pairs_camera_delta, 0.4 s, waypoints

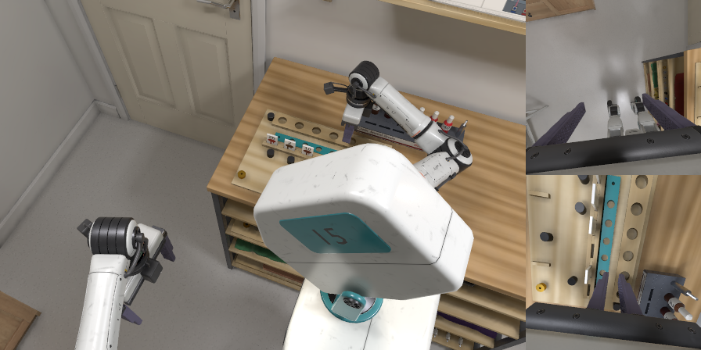R 263 -124 1330, 1 51 86, 36 -81 47, 22. L -224 227 873, 0 51 86, 38 -80 47, 128. Base. Camera 1172, 0 -51 -86

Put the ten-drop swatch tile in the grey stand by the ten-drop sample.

R: position x=-121 y=+23 z=-5 rotation rx=-0.2 ry=-0.4 rz=+0.2 | L: position x=+0 y=+0 z=+0 rotation rx=+0.0 ry=+0.0 rz=+0.0 | base forward=+0 left=+0 turn_left=+0.0
